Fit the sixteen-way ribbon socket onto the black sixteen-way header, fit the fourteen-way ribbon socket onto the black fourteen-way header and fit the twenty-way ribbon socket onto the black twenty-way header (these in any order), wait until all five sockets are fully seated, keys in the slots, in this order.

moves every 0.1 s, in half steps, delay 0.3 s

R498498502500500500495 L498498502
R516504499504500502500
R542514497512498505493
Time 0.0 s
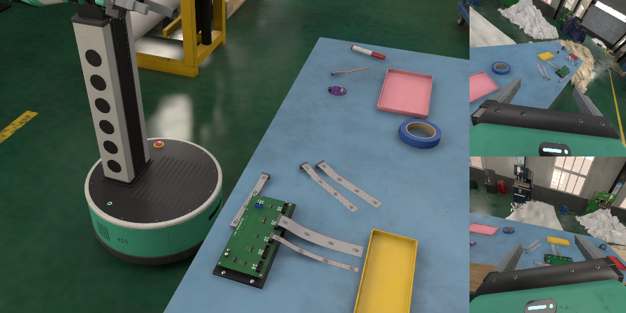C538 R457611517590516461469460414110e349627606 L559630609510532406405474481110e481645709

R572522495521496510500
R592530493529494514493
R600532491531494516500
R600532491531494516493
R598532493531494516500
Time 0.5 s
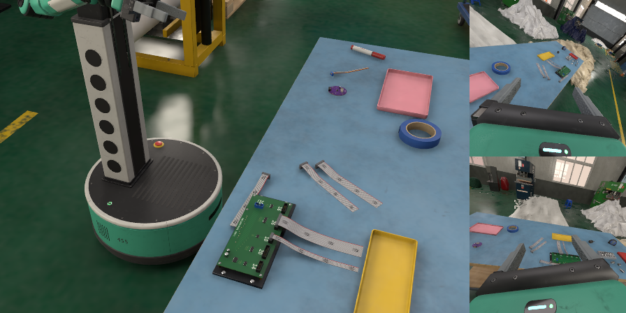C538 R474617516590529467475474407091e365639597 L559630609510532406405474481110e481645709

R598532495531494516493
R594530495527500514500
R588526493523506514495
R578524492519516515500
R567520489515526515495
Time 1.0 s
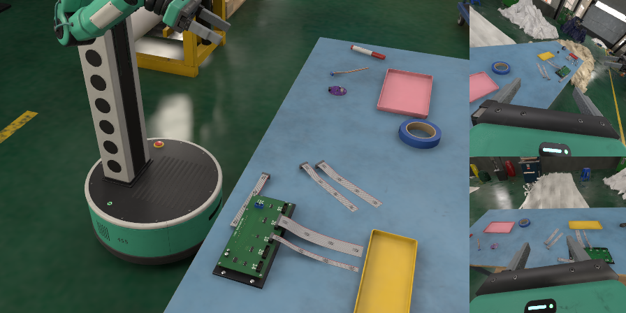C538 R500626513585548480479497402072e393648578 L559630609510532406405474481110e481645709

R550516492509526513500e588502518
R530508496505518510500e561498515
R520502497502512506500e517496481
R516500497502510504500e462490417
R516502497502510504500e427476361
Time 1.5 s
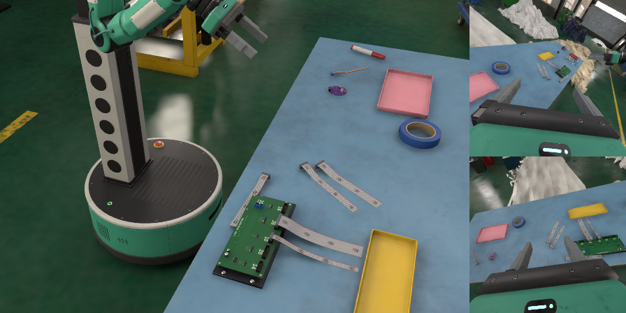C538 R515631511575560471462503408067e416649578 L559630609510532406405474481110e481645709

R518504497504508504500e418450322
R518508499504508504494e427420303
R520510500504510504500e449390297
R518512499504510506500e479378321
R516512497505512508500e508392365
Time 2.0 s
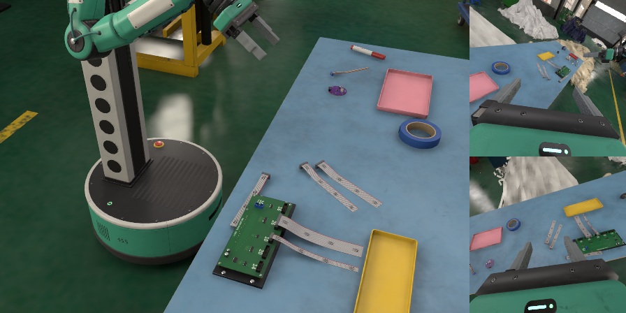C538 R520632510570563466454504411062e400639543 L559630609510532406405474481110e481645709

R516508497507512508500e526424414
R520506497506512506495e541456453
R534510495507518510500e566476475
R550516492509526513494e595488489
R560518492509532515500e610496502
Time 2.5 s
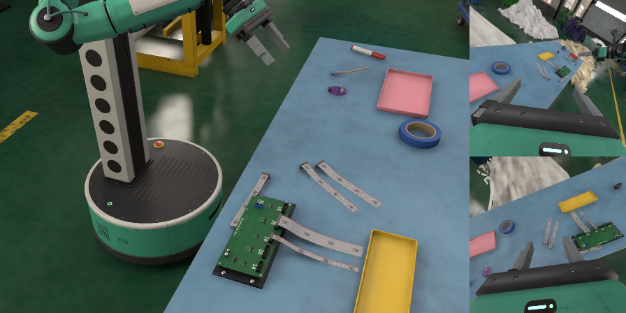C538 R525635508562568461444504417056e402616512 L559630609510532406405474481110e481645709

R560520494509532515496e611500514
R554516494509528513500e602498520
R544512497509526511500e588496521
R530506500507518510500e565492515
R518502501504512506500e543490507
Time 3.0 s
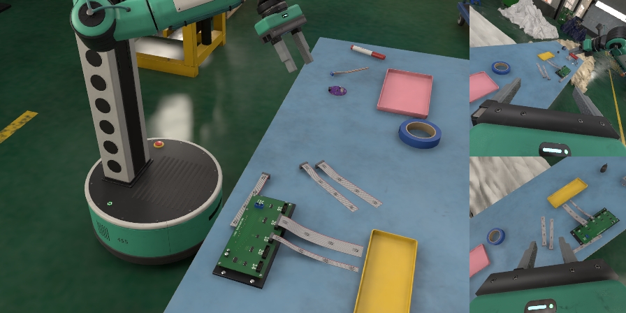C538 R540641506541579454424502436046e428614513 L559630609510532406405474481110e481645709

R508500499e522492500
hold
hold
hold
hold
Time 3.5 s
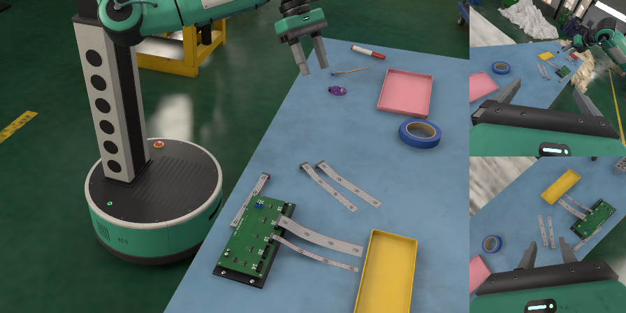C538 R545642505532582453417500444046e437613515 L559630609510532406405474481110e481645710

hold
R496496502
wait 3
Re506488494
Re506464473
Re507444459
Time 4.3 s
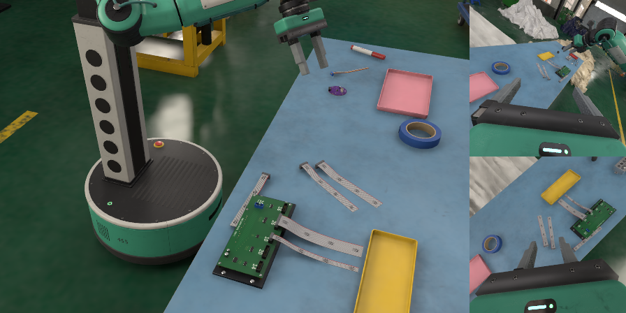C538 R545642505533582453417500444046e437613514 L559630609510532406405474481110e481645710

R498498502e509438457
Re511436461
Re513436465
Re514436469
Re516436473
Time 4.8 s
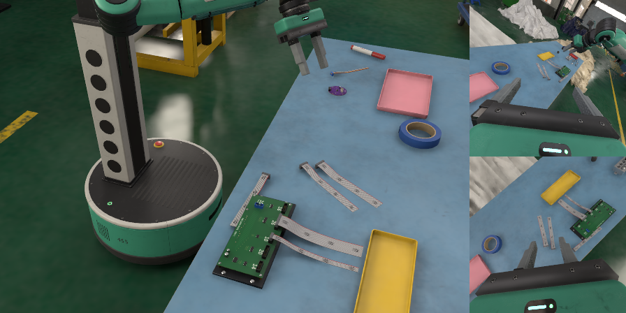C538 R545642505533582452417500444046e438599505 L559630609510532406405474481110e481645710

Re520436478
Re521438482
R498496500e519440485
R496498500e521440488
Re523442492
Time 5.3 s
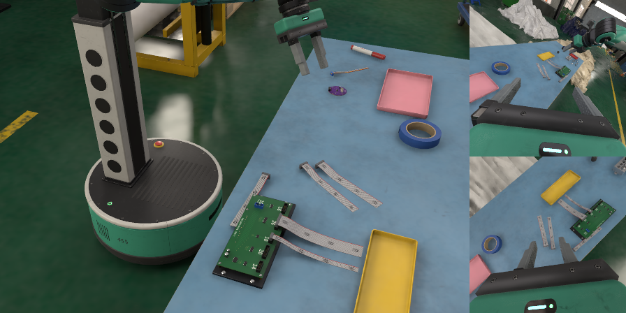C538 R545642505533582453417500444046e441582498 L559630609510532406405474481110e481645710

Re524440494
R498496502e526444498
Re520462500
hold
hold
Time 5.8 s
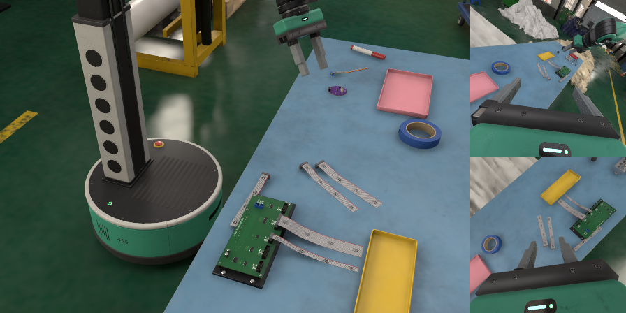C538 R545642505533582453417500444046e446567495 L559630609510532406405474481110e481645710

hold
R498498502
R498500502 L498502502
R498508502e506512504 L498508502e504508498
R498518502e506524504 L498518502e504520498
R498528502e506534502 L498528502e504532498
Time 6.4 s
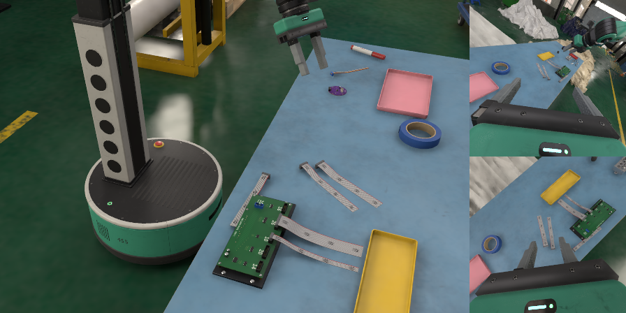C538 R545642505533582453417500443046e447565495 L559630609510532406405474481110e481645710

R498536502e506540502 L500538502e504538498
R498544502e506546504 L500546502e502542498
R498550504e506550504 L498550504e500542498
R498548504e506550504 L498548504e500542498
R498542502e506546504 L498542502e502542498
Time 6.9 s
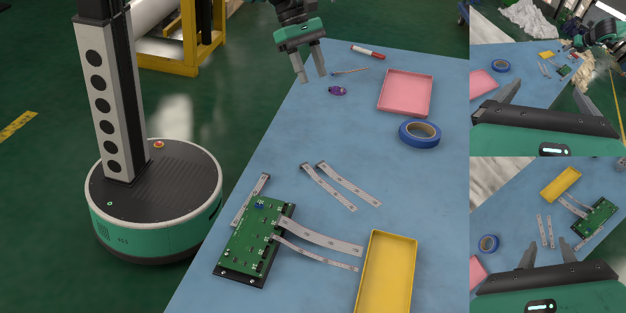C538 R545650505533582453417500444046e447573495 L559638609510532406405474481110e481653710

R498538502e506544502 L498540502e504542498
R498538502e506544502 L498540502e504542498
R498540502e506546504 L498542502e504542500
R498538502e506544502 L498540502e504542498
R498540502e506544504 L498542502e504542498
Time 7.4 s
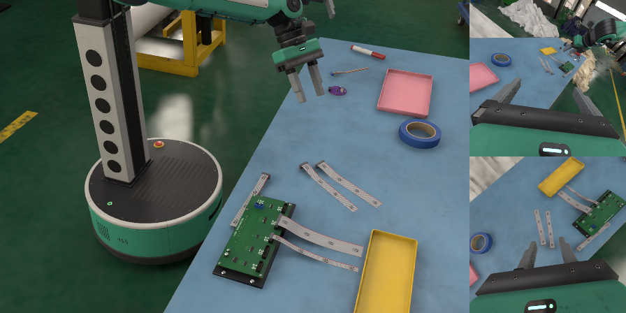C538 R545662505533582453417500444046e447585495 L559650609510532406405474481110e480665710

R498538502e506544502 L498538502e504542498
R498540502e506546504 L498540502e504542498
R498540502e506546504 L498542504e502542498
R498538502e506544504 L498540504e502542498
R498538502e506544502 L498538502e504542498
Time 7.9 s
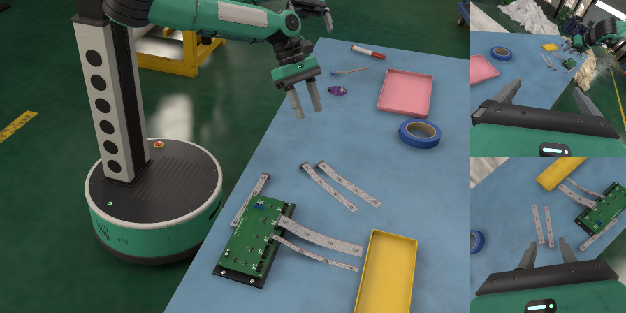C538 R545674505533582453417500444046e447596495 L559662609510532406405474481110e480676710

R498542502e506546504 L500542502e504542498
R498542502e506546504 L500542502e504542498
R500540502e506546504 L498540502e504542498
R500538502e504544502 L498540502e504542498
R498540502e504546502 L498542502e502542498
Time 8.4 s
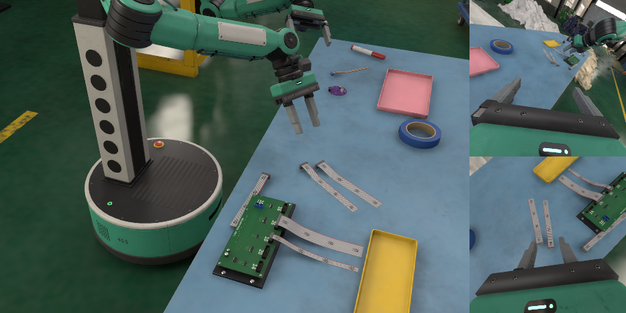C538 R545685505533582453417500444046e447608495 L559673609510532406405474481110e480687710

R498538502e504544502 L498540502e504542498
R498536502e504542502 L498536502e504542498
R498528502e504538502 L500530502e508540497
R498520502e504530502 L500520502e506530498
Re504516502 L498510502e504516498
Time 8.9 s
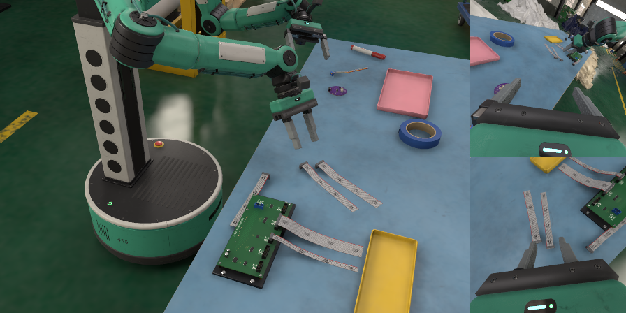C538 R545696505533582453417500444046e447619495 L559684609510532406405474481110e480699710

L498500502
R498498502
hold
hold
R500502502498500500497
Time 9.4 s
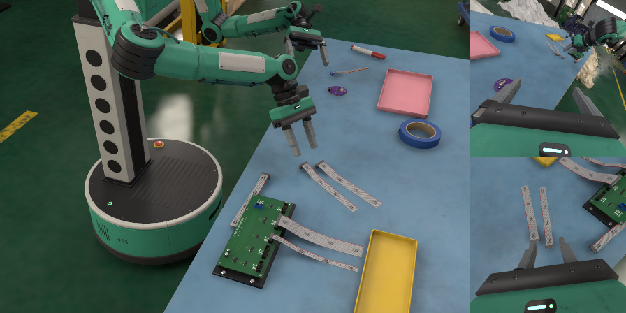C538 R545700505533582453417500443046e447623495 L559688609510532406405474481110e481703709

R500518502498502500500
R500534500500504502497
R500538500
R500530500
R498522502
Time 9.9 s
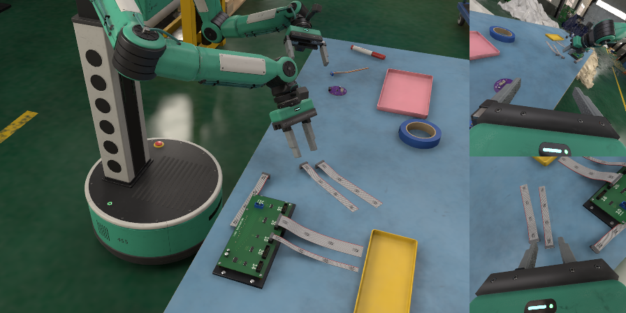C538 R545704505531582452417500445040e448625496 L559688609510532406405474481110e481703709

R500516502
R500508502
R498502502500500500497
R498498502
R498496502500500500462
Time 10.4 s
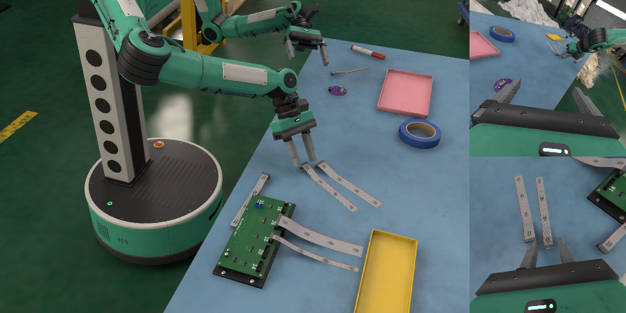C538 R545710505531582452416499445040e449628497 L559688609510532406405474481110e481703709

hold
hold
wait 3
R498474500
R498448498498498498500
R495420486498492498500e479460484
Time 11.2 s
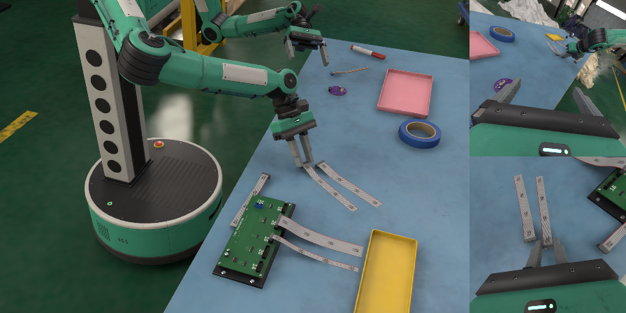C538 R545710505531582452416499445024e449628497 L559688609510532406405474481110e481703709

R490410473498484500500e462452477
R486418453500476500500e442456472
R481438435498470498500e430468473
R476464418498468498500e428476477
R473486408498466498500
